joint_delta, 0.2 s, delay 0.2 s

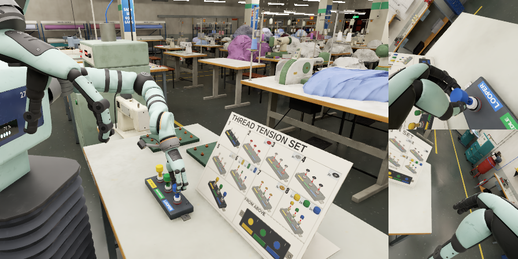R joints 105 95 -65 111 -117 98 -166, 467 -310 1225, 0 0 -100, 100 0 0, 81, tips 13 -10 103, 18 89 104, 3 90 105. L joints 71 55 -77 105 72 -48 41, 504 90 880, 2 -2 -100, -67 74 -3, 17, tips 12 -26 104, 19 -56 105, 4 -54 105. Torso joints 253. Base. Camera 664 -575 1336, -14 92 -37, 99 15 -1

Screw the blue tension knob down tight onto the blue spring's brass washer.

R500502501502501500500500 L517504483470615548309485t505467483i497519492m500516492 B500500500
